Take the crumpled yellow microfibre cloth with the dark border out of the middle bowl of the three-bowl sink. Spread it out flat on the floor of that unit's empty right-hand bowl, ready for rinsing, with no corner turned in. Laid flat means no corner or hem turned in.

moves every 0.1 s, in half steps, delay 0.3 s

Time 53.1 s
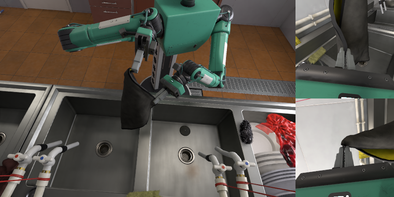C556 R493598340478524405494596526002e419619411 L513645345424532444452529583003e615687413

R442540531520476521500 L482502525508508489500
R442540531522474520500 L482504525508508489500e492476489
R442540531522476520500 L480504526508510489500e497472486
R442540531521476523500e488558567 L482504525506510490500e501468484
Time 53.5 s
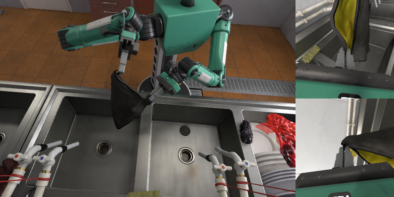C556 R481605345489533406477591535002e411630425 L509646349423539450458529586003e613684412

R444542531521476523500 L483506524506510490500e501468484
R444544531522476520500 L484508522508508489500e499468485
R446544531522476520500 L483510524508510489500e492474489
R449546531521474523500 L484510526508510489500e487480493
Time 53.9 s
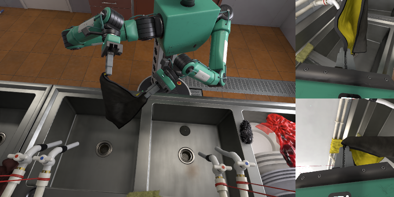C556 R467616352501548412454578542002e406646445 L504648354424549458467527591003e612677408

R451550532521476523500 L484514526508510489500e497474490
R453554536522476520500 L484518526508508489500e502468487
R456560537522476520500 L485524528508510489500e500476491
R460564537521476523500 L486528530508510489500e490490498
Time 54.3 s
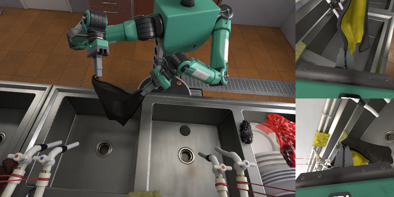C556 R457625357507560420437565543002e406652453 L500650358425556465474524594003e611674407

R462570536521476523500 L484534531508510489500e487496500
R466576538520476521500 L485540535510510488500e494488497
R469582539522476520500 L486544534510512488500e499482494
R472586542523474522500 L487550536510512488500e495492498
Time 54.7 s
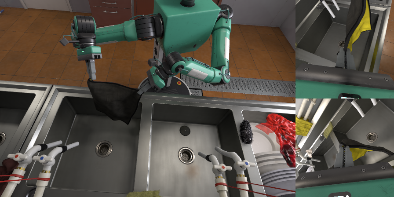C556 R447638364510572432421548539002e407658463 L497655363428564473483520596003e611669405

R477592542523474522500 L488556538509512486500e491496500
R478592541520476521500 L488558538509510486500e494488497
R483584536518478518500 L491554534508510489500e498488496
R485574532516480517500 L495548530508510489500e492500502
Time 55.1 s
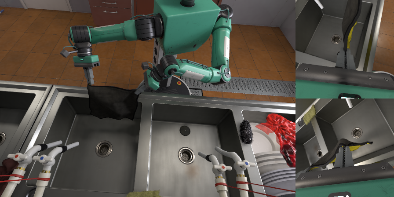C556 R440655372510584446409530529002e409662474 L493665370432572484492515599003e610667404

R490562528515484515500 L497540524507508492500e493494499
R491550523511488512500 L495532521505506493500e497482495
R495534516506490508500 L498522514502504495500e498486496
R496524513505492506500 L499516512503504496500e496496500
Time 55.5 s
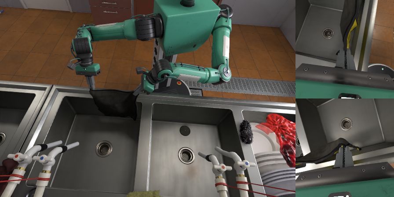C556 R435674379506591459402514516002e411663483 L491677377438578493500509600003e610666404

R498512510 L500508509
hold
hold
hold
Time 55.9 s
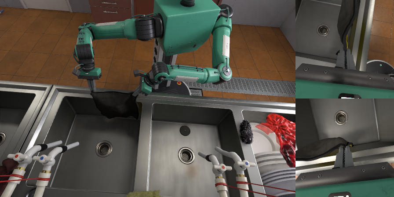C556 R434683383503594465401507509002e412662487 L490683380441581497504506600003e609664403

hold
hold
R502496499
hold
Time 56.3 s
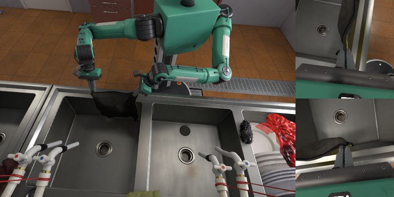C556 R434684383503594466401506509002e412662488 L490684380441581498504506600003e609664403

R500496500
hold
hold
hold
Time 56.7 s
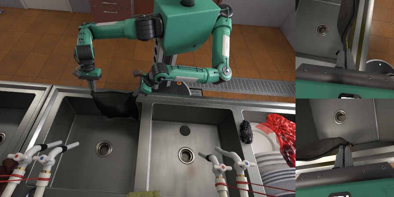C556 R434683382503594466401506509002e412662487 L490684380441581498504506600003e609664403

hold
hold
hold
hold
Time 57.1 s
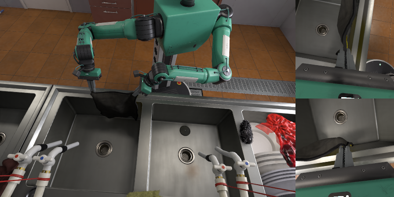C556 R434683382503594466401506509002e412662487 L490684380441581498504506600003e609664403

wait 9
R498502505 L501502502
R495506507 L501508502
R492508506 L502510504
R492508506 L502508504
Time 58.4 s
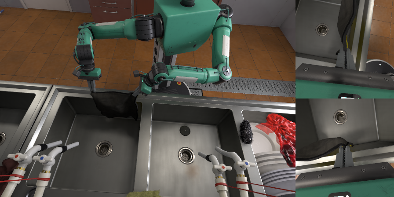C556 R434683382503594466401506509002e412662487 L490684380441581498504506600003e609664403

L501504502
hold
hold
L502498504
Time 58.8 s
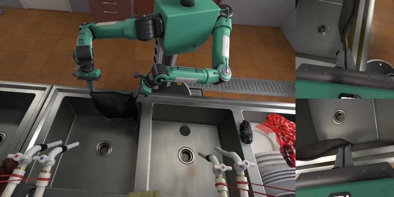C556 R432685383503594466401506509002e412662489 L490686380441581498504506600003e610665404

hold
hold
hold
hold
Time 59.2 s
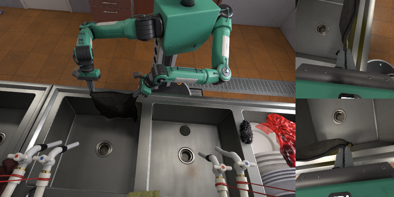C556 R432686383503594466401506509002e413662489 L490686380441581498504506600003e610665404

hold
hold
R500488500 L502498504498506501500
R498478496501498502500 L502498504498512501500
R498466492 L502498504501518502500
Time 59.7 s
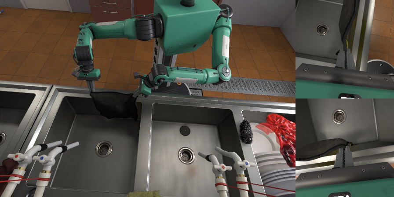C556 R432686383503594466401506509002e413662489 L490686380441581498504506600003e610665404

R499460489 L502498504501522502500
R498462492e492496477 L503498505501520502500
R498472496 L503498505499514503500
R499484498
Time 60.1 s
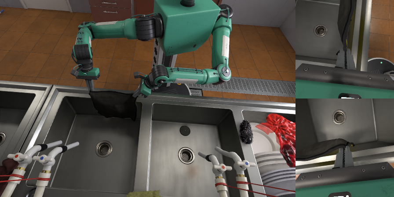C556 R431682382502594466401505508002e411660487 L490686380441580502512506599003e609666404

L502498504500502500500
hold
hold
hold
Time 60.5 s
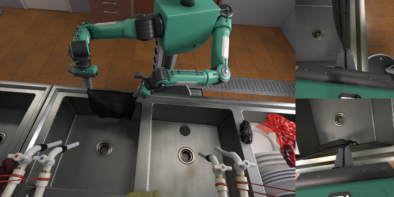C556 R431676381502594466401506508002e410659483 L490686381440580508522507597003e609666404

hold
hold
hold
hold
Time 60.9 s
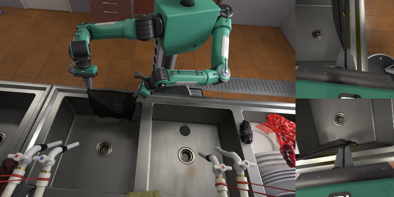C556 R431676380502594466401506508002e410659483 L490686381440580508522506597003e609666404

hold
hold
hold
hold
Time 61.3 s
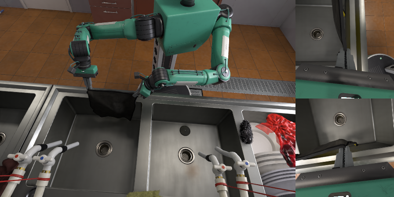C556 R431676380502594466401506508002e410659483 L490686381440580508522506597003e609666404

hold
hold
hold
hold
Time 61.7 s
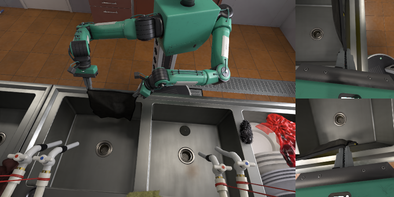C556 R431676380502594466401506508002e410659483 L490686381440580508522506597003e609666404

hold
hold
hold
hold
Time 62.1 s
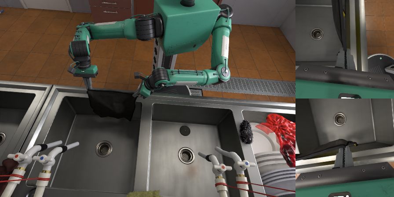C556 R431676381502594466401506508002e410659483 L490686381440580508522506597003e609666404

hold
hold
hold
hold
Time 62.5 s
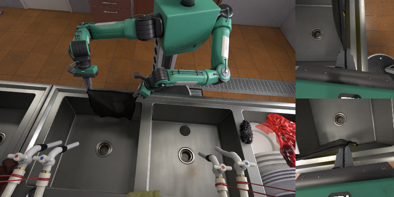C556 R431676380502594466401506508002e410659483 L490686381440580508522506597003e609666404

hold
hold
R500512504 L500504500
R499530503497502499500 L500512496499496503500
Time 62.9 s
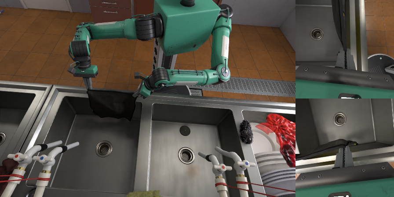C556 R431676380502594466401506508002e410659483 L490686381440580508522506597003e609666404

R497550495495504498500e508516520 L499520489500492504500
R496560484495504498500e506516508 L499526480499488507500
R496558466494504497500e501508488 L497524472500486509500
R498548449494506497500e493500470 L498522467500486509500
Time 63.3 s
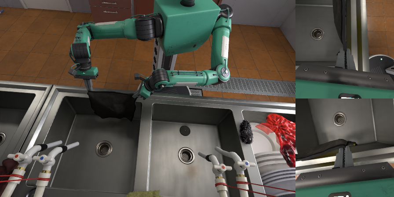C556 R430681380503594465401506509002e411660485 L490688380439579507520507598003e609667405

R498542440494506497500e489498458 L498518467500486509500
R499542437495506498500e488496452 L499520464500484509500
R500544439495504498500e489494454 L498520465500486509500
R503544442493504499500e491496457 L500520466499486507500
